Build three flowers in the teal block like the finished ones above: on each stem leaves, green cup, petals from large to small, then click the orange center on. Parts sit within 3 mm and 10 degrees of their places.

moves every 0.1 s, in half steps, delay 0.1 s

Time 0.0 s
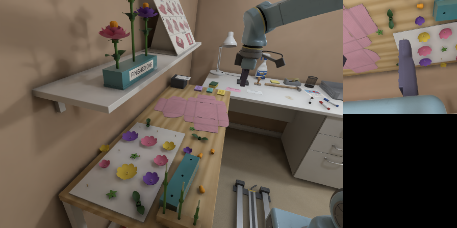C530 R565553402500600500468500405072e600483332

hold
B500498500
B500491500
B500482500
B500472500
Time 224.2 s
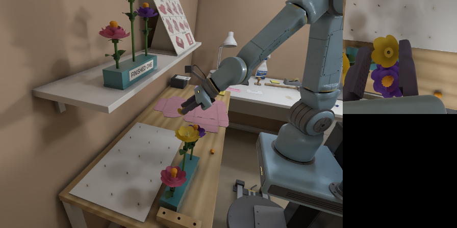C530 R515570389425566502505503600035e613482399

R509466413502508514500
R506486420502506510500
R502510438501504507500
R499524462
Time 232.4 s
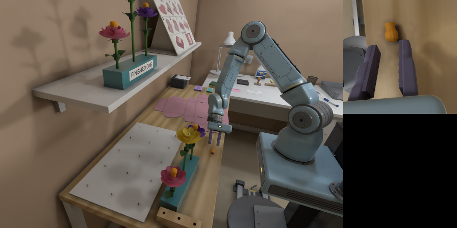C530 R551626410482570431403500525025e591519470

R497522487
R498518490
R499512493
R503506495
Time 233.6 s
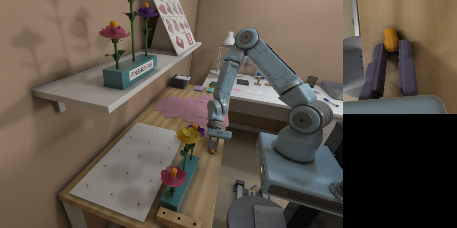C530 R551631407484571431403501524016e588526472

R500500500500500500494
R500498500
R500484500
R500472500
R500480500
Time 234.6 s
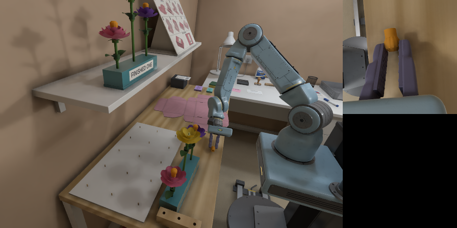C530 R551628407484571431403501524015e589521470

R484464492513496497500
R477454488520494496500
R473450487528494494500
R470448488534492494500
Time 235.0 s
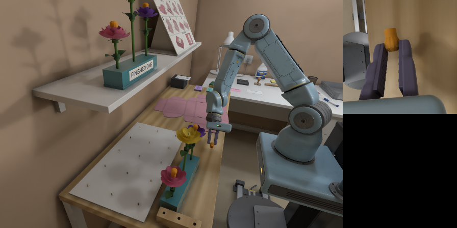C530 R548620405487576437402501522015e588510456

R471444486536490495500
R473440487536492495500
R476436486538492494500
R480438486538492496500
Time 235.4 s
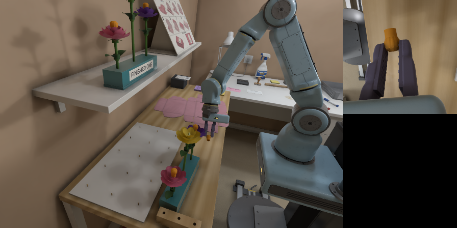C530 R542608402493591458401500515015e590494427

R482436487537492498500
R485432486538492496500
R487434482538492496500
R486436478538492499500
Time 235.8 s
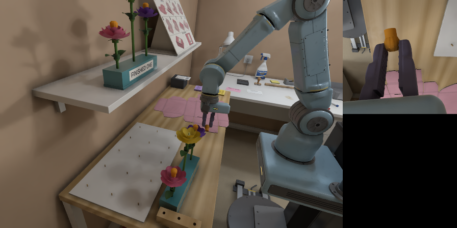C530 R538593399498599485400499509015e598487408

R483438471538492501500
R479440465538492501500
R477446457538494501500
R474450449538494501500
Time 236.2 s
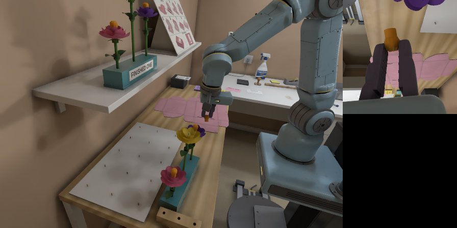C530 R535579393498599513400498502015e603485398

R469458445538492501500e473516460
R463462439538492501500
R463466435538494503500
R463474435537494503500
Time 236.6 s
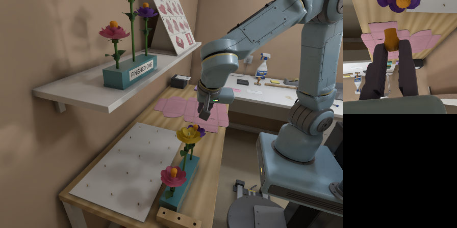C530 R528569381496591540400498497015e598489389

R463480435537492503500
R463488439534492503500
R468498444525494503500
R473510455517496502500
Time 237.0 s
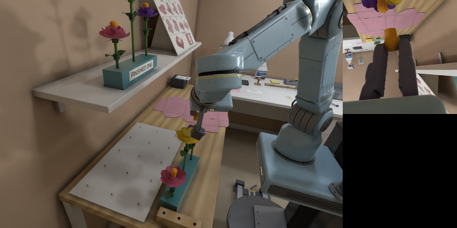C530 R520564367492577563400497491015e590496374

R482516473509498500500
R492518485504500500500
R497512496
hold
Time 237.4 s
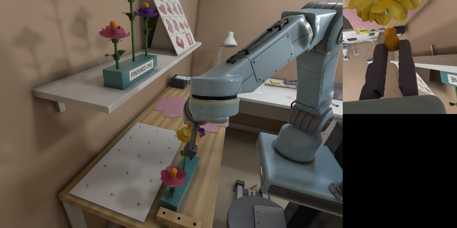C530 R516567360490571569401497490015e585503366

hold
R501506498502500501500
R502510496
R502512496502500501500
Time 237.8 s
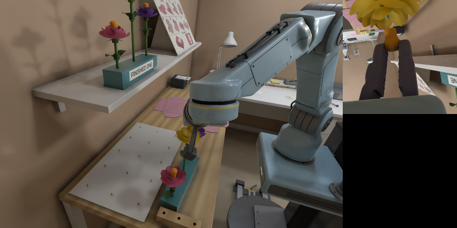C530 R516568360490571570401496490015e585503366

R500512500
R500512500
R499512502
R498508504
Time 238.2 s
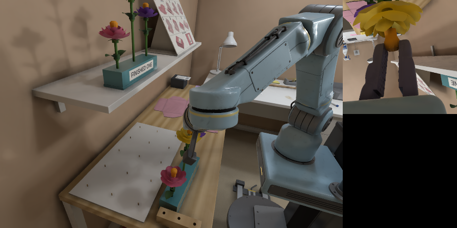C530 R516570360490570570401496490015e584504365

R496504503498500499500
R496502503
R497500505498500499500
R497502505496500498500
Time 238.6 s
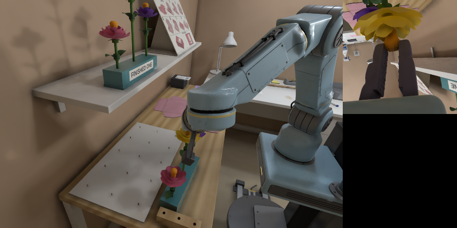C530 R516571360490571570401496490015e583504366

R498502504
R497502501
hold
hold
hold
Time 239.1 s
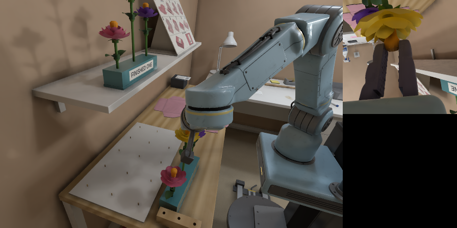C530 R515572361491572569401497490015e583504366

R500500500500500500510
hold
hold
hold
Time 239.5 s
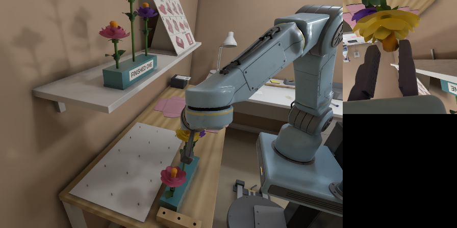C530 R515572361491572569401497490025e583504366

hold
hold
hold
R504500502500500496500
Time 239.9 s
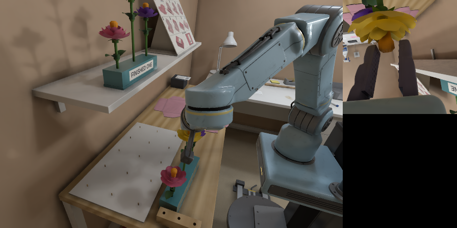C530 R515572361491572569401497490025e583504366

R507500504501500494500
R504500504
R503498504
hold
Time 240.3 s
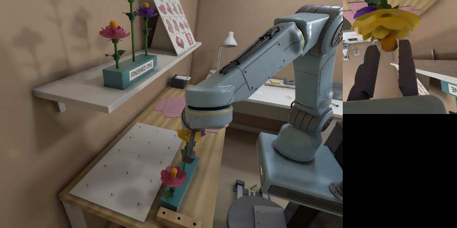C530 R516572362493572569401500490025e583504366

R501498503
R502500501
R504500502
hold
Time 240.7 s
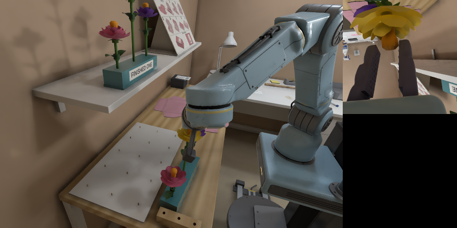C530 R516571362493572569401500490025e583504367

hold
R500500500500500500485
hold
hold
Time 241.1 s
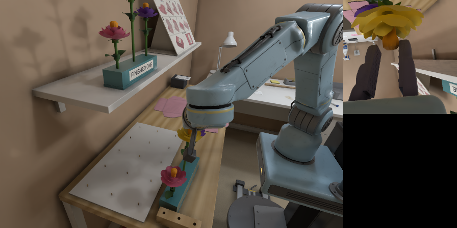C530 R517571362493572569401500490020e583503367

hold
hold
R500500500500500500493
hold
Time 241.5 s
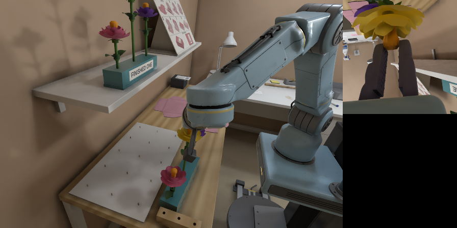C530 R517571362493572569401500490016e583503367

hold
R494504499501500494500
R488506496503500490500
R488508496502500492500
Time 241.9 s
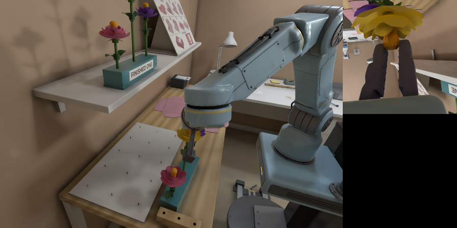C530 R516571362495572569401503490015e583504367

R496510498
R499512502
hold
R500514500
hold
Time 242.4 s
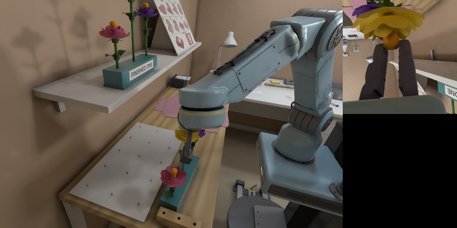C530 R515572362496572570401505490015e581506365

R499508502
R499502502
R501498503
R502494501500500500500
R500494500
